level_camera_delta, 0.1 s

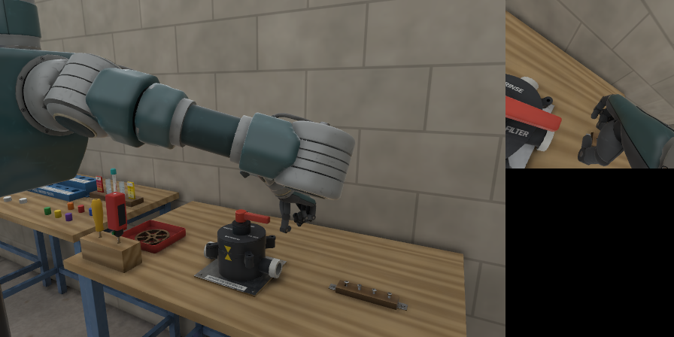R 107 386 860, 3 100 -6, 67 2 74, 19, tips 17 24 106, 17 72 107, 7 44 74, -10 40 66, -21 39 59. Base. Camera 538, 0 24 97, 100 1 0

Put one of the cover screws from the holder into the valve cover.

R548518479499507498499t500500500i500499500m500500499r500500499l500500500 B500500500
